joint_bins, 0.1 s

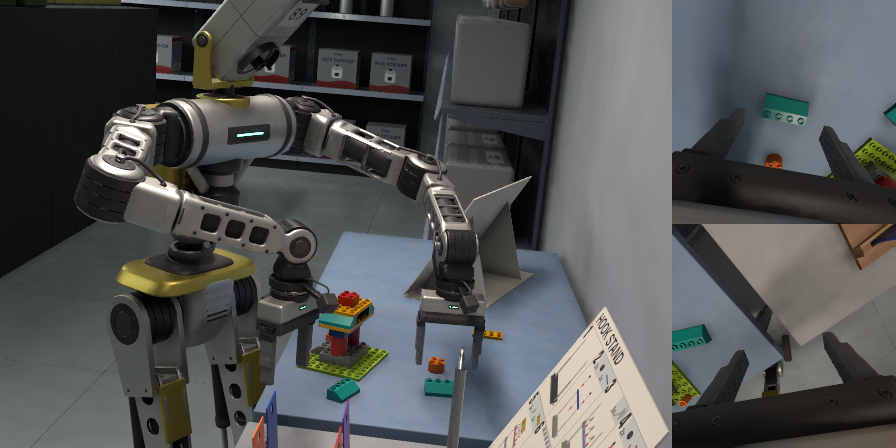R joints 83 52 -102 108 -100 74 53, 409 -223 103, 0 0 -100, 9 -100 0, 88. L joints 75 15 -92 62 -100 77 -7, 532 85 67, 0 0 -100, -83 -56 0, 88. Torso joints 467. Base. Camera 1258 -1304 675, -56 79 -23, 80 59 7

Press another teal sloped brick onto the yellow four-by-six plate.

128 128 128 128 128 128 128 203 125 126 127 123 127 124 126 203 128 128 128 128
